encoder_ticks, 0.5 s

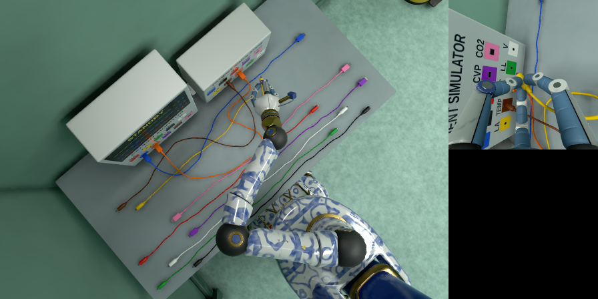R joints -49 80 -81 122 136 40 115, 603 -183 96, 67 -47 -58, -46 34 -82, 7, tips 0 -10 144, 12 2 145, -12 3 145. Torso joints 550. Base. Camera 454 125 1274, 6 -5 -100, -66 -75 0
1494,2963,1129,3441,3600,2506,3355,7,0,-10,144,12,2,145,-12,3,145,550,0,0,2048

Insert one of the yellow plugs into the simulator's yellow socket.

1461,3001,1109,3501,3697,2745,3176,0,0,-8,143,-1,1,139,0,1,139,550,0,0,2048
